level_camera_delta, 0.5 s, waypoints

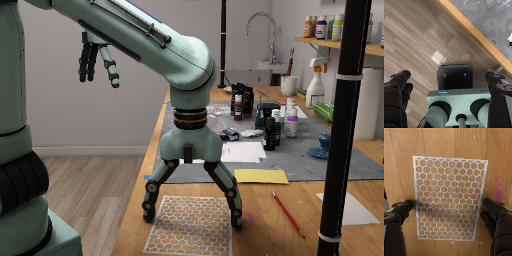R -3 352 593, 1 100 -1, 99 -1 -11, 148, tips 0 -86 177, 15 84 178, -15 84 178. L -309 177 1150, 0 100 0, 71 0 -71, 152, tips 0 92 177, 15 -91 178, -15 -91 178. Camera 370, 0 29 96, 100 1 0

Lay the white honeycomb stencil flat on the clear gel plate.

R500505500500500500488t500508500i500493500m500493500 L500500500
